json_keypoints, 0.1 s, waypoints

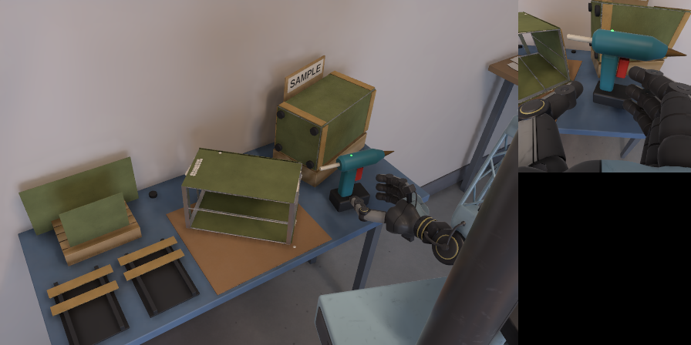R 600 -61 119, 91 36 -22, 37 -93 3, 68, tips 0 -47 176, 30 44 178, 0 45 178, -30 45 178. Base. Camera -243 426 986, 74 -16 -65, -19 -98 3
{"arm": {"points": [491.0, -104.5, 144.8, 583.3, -20.5, 117.2, 616.4, -102.3, 120.0], "thumb": [0.0, -46.9, 175.6], "index": [30.3, 44.5, 177.9], "middle": [0.0, 44.7, 177.9], "ring": [-30.3, 44.7, 178.1]}, "base": [0.0, 0.0, 0.000]}

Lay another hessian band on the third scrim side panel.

{"arm": {"points": [488.1, -82.2, 112.4, 598.2, -18.2, 101.7, 613.4, -105.2, 101.7], "thumb": [0.0, -47.3, 175.7], "index": [30.3, 44.8, 177.9], "middle": [0.0, 44.9, 177.9], "ring": [-30.3, 45.2, 178.1]}, "base": [-1.0, 0.0, 0.001]}
